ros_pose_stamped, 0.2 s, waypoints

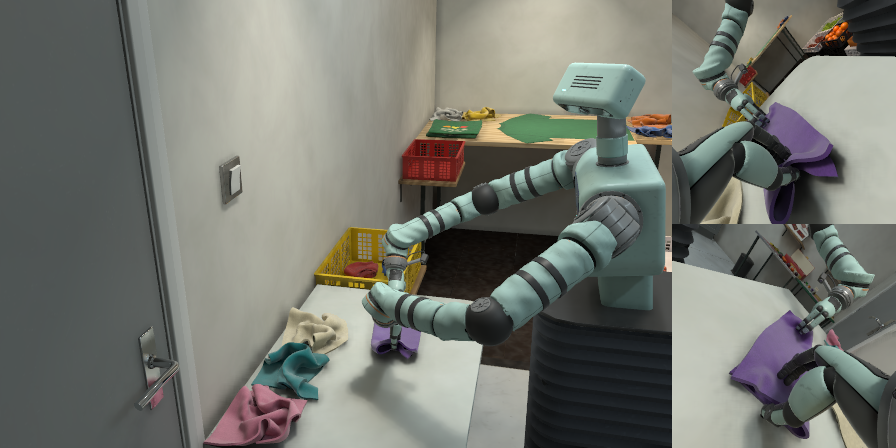R 539 -21 128, -1 11 -99, -8 99 11, 37, tips 13 15 105, 18 64 105, 4 64 105. L 506 168 143, 1 -6 -100, -7 100 -6, 4, tips 13 -31 105, 18 -47 105, 4 -48 106. Base. Camera 214 1523 997, 28 -89 -36, -96 -29 -3
right_pose: {position: {x: 0.5390, y: -0.0210, z: 0.1281}, orientation: {x: 0.042, y: -0.998, z: -0.053, w: 0.005}}
right_gripper: {position: 0.0367}
right_thumb: {thumb_x: 0.0130, thumb_y: 0.0146, thumb_z: 0.1046}
right_index: {index_x: 0.0177, index_y: 0.0636, index_z: 0.1052}
right_middle: {middle_x: 0.0036, middle_y: 0.0643, middle_z: 0.1052}
left_pose: {position: {x: 0.5063, y: 0.1680, z: 0.1431}, orientation: {x: -0.034, y: 0.999, z: -0.030, w: 0.002}}
left_gripper: {position: 0.0041}
left_thumb: {thumb_x: 0.0127, thumb_y: -0.0310, thumb_z: 0.1046}
left_index: {index_x: 0.0176, index_y: -0.0472, index_z: 0.1053}
left_middle: {middle_x: 0.0037, middle_y: -0.0483, middle_z: 0.1056}
base: {forward: 0.0000, left: 0.0000, turn_left: 0.000}

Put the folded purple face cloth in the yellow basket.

right_pose: {position: {x: 0.5403, y: -0.0204, z: 0.1215}, orientation: {x: 0.042, y: -0.998, z: -0.053, w: 0.003}}
right_gripper: {position: 0.0366}
right_thumb: {thumb_x: 0.0130, thumb_y: 0.0145, thumb_z: 0.1046}
right_index: {index_x: 0.0177, index_y: 0.0637, index_z: 0.1052}
right_middle: {middle_x: 0.0036, middle_y: 0.0643, middle_z: 0.1051}
left_pose: {position: {x: 0.5062, y: 0.1679, z: 0.1432}, orientation: {x: -0.034, y: 0.999, z: -0.030, w: 0.002}}
left_gripper: {position: 0.0000}
left_thumb: {thumb_x: 0.0150, thumb_y: -0.0522, thumb_z: 0.0958}
left_index: {index_x: 0.0168, index_y: -0.0348, index_z: 0.1002}
left_middle: {middle_x: 0.0035, middle_y: -0.0399, middle_z: 0.1024}
base: {forward: 0.0000, left: 0.0001, turn_left: 0.000}
